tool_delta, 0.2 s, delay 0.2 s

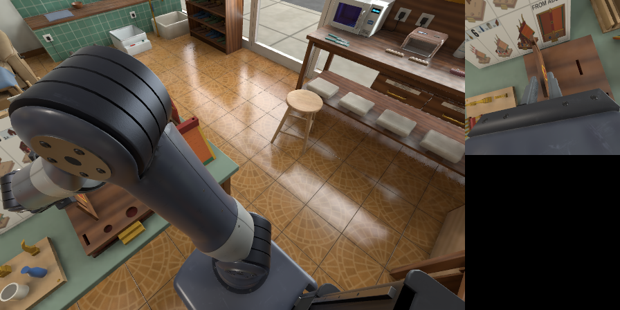R -462 521 271, -39 82 41, 72 0 69, 22. Base. Camera 684, 0 79 61, 100 0 0

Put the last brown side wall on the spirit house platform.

R531558467500500500505 B500500500
